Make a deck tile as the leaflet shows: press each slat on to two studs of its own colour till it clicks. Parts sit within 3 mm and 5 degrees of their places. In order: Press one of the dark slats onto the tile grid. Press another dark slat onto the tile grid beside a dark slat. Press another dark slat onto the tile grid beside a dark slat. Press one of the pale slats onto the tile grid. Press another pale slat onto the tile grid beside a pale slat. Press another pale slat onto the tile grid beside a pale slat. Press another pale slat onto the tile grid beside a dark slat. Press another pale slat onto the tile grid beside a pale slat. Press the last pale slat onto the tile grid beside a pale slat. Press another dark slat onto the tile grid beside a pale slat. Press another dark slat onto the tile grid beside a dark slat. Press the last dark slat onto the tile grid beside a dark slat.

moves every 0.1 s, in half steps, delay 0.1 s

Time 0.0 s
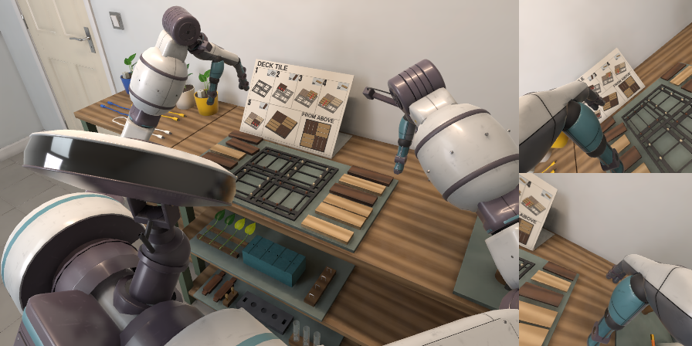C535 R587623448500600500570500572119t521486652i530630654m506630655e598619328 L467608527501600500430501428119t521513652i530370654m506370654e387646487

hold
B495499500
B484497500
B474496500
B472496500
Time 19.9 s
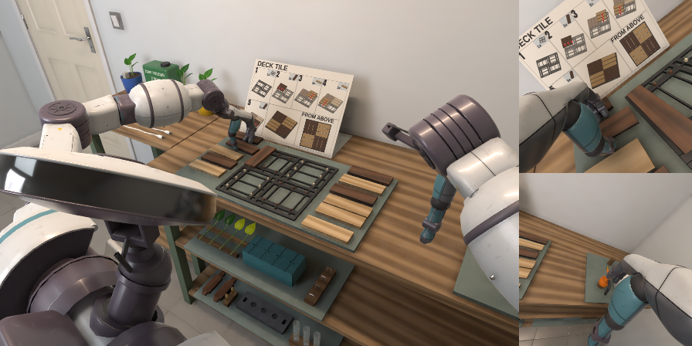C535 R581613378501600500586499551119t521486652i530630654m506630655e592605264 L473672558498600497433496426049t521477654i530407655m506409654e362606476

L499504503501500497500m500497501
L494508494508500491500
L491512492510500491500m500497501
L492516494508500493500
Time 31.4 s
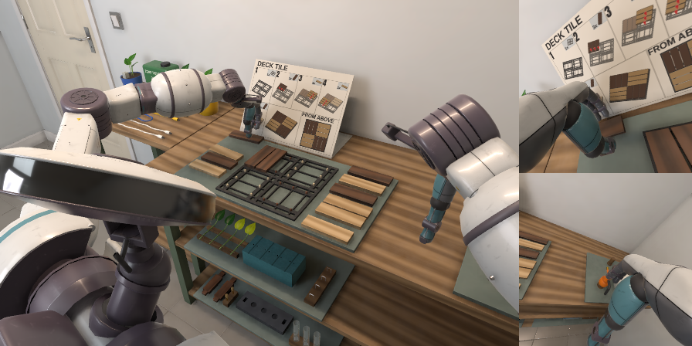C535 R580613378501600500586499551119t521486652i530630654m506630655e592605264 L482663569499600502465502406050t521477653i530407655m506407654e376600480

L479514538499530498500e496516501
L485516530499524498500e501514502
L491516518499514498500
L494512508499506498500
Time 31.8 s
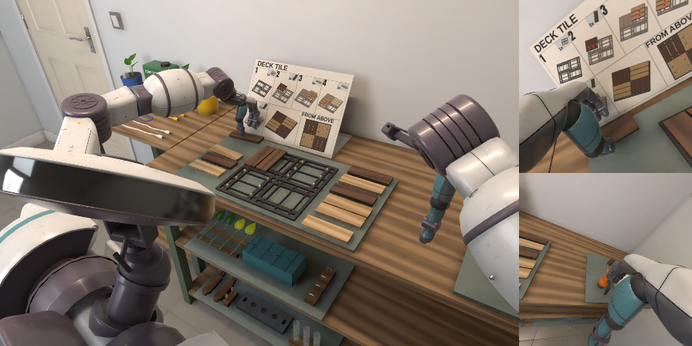C535 R580613378501600500586499551119t521486652i530630654m506630655e592605264 L477666577501600502445502417050t521477653i530407655m506407654e375604480

L498506501
hold
hold
hold
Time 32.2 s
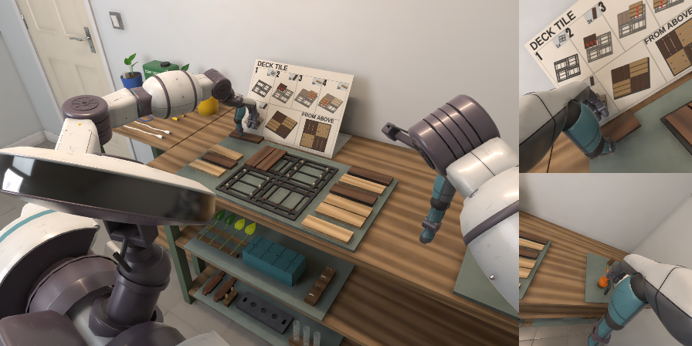C535 R580613378501600500586499551119t521486652i530630654m506630655e592605264 L477667578502600501442502418050t521477653i530407655m506407654e375605480

hold
L496506495500492500500
L494512489502486499500
L494516489
L496516495501496502500
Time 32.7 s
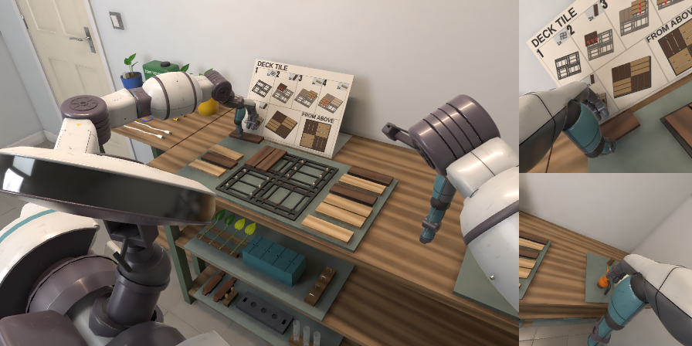C535 R580613378501600500586499551119t521486652i530630654m506630655e592605264 L476669577502600502447502416050t521477653i530407655m506407654e374605480

L500518500
L503520501498500501500
L500518500
L500514500
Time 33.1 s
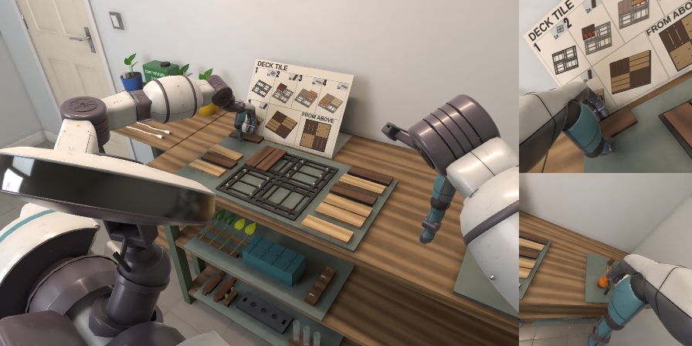C535 R580613378501600500586499551119t521486652i530630654m506630655e592605264 L476672576501600502448502415050t521477653i530407655m506407654e374606480

L499506498502500499500
hold
hold
hold
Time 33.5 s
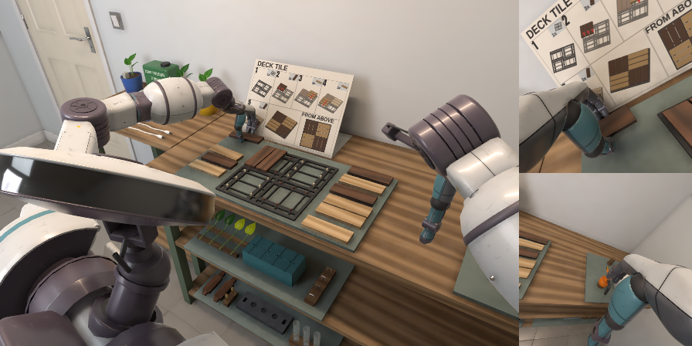C535 R580613378501600500586499551119t521486652i530630654m506630655e592605264 L476673576501600502448502415049t521477653i530407655m506407654e374607480

Lt500497500i500504500m500503500
Lt500494500i500505500m500505500
Lt500495500i500506500
Li500506500m500505500
Lt501495500i500505500m500505500
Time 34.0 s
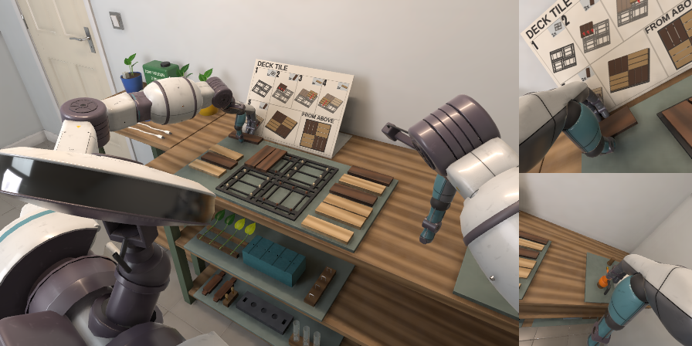C535 R580613378501600500586499551119t521486652i530630654m506630655e592605264 L476673576501600502448502415044t521475653i530412655m506411654e374607480

Lt501499500i500501500m500501500
Lt501494499i499503499
Lt501490498i499505498m500501499
Lt501486498i500508498m500503499
hold
